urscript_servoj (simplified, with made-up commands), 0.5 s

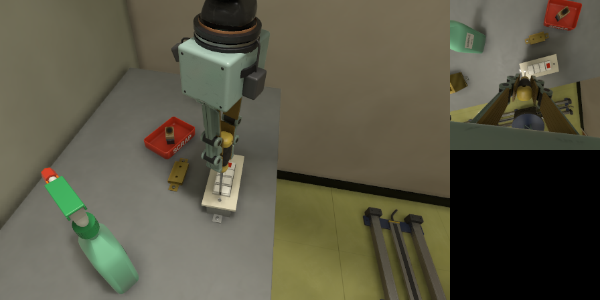R joints 12 54 75 0 50 -170, 952 -202 229, 0 0 -100, -39 -92 0, 31. Torso joints 205. Base. Camera 904 151 631, 7 -67 -74, -98 -17 5
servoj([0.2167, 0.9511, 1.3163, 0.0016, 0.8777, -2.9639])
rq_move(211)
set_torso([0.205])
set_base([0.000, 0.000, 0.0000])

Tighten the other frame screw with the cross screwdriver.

servoj([0.2184, 0.9713, 1.3303, 0.0069, 0.8375, -2.8814])
rq_move(255)
set_base([0.000, 0.000, 0.0001])
